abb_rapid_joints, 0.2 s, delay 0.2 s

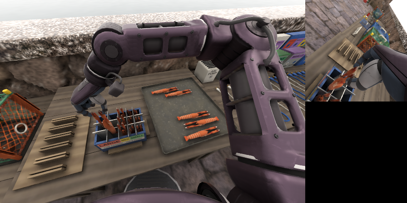R joints 112 11 -86 110 116 -53 -5, 302 161 267, -1 1 -100, -23 97 1, 16, tips 14 19 104, 13 59 105, 5 38 54, -8 35 48, -18 34 43. Torso joints 637. Base. Head -1 50. Camera 128 -3 522, 64 -2 -77, -3 -100 0
MoveAbsJ [111.8,11.1,-86.1,109.9,116.4,-52.7,-4.8], vmax, fine, tool0;
g_MoveTo 16.4;
Set_thumb [13.5,19.5,104.4];
Set_index [12.7,59.2,105.3];
Set_middle [5.5,37.7,53.6];
Set_ring [-8.4,35.3,48.4];
Set_little [-18.1,34.5,43.5];
Set_torso [637.1];
Set_base [0.0,0.0,0.0];
Set_head [-1.5,50.0];

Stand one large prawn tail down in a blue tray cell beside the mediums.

MoveAbsJ [106.2,10.9,-94.0,113.5,108.8,-45.0,-3.5], vmax, fine, tool0;
g_MoveTo 1.4;
Set_thumb [12.6,27.5,102.4];
Set_index [13.7,51.0,103.7];
Set_middle [5.5,37.3,53.9];
Set_ring [-8.8,34.7,49.2];
Set_little [-17.6,33.7,44.1];
Set_base [-0.2,0.1,0.0];
